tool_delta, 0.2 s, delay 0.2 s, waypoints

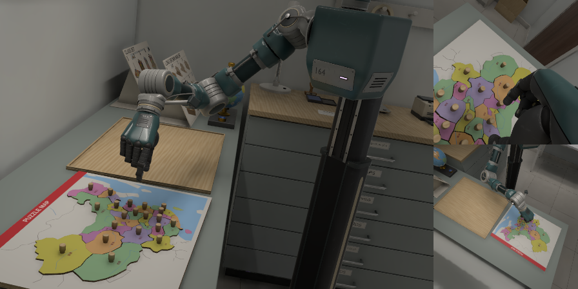R -117 429 946, -1 100 -2, -12 -2 -99, 29, tips 15 16 124, 15 77 126, 6 44 74, -10 40 66, -21 39 59. Base. Camera 564, 5 33 94, 99 -14 0

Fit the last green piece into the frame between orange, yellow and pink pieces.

R508493467502500531499t500500500i500500500m500500500r500500499l500500500 B501501500
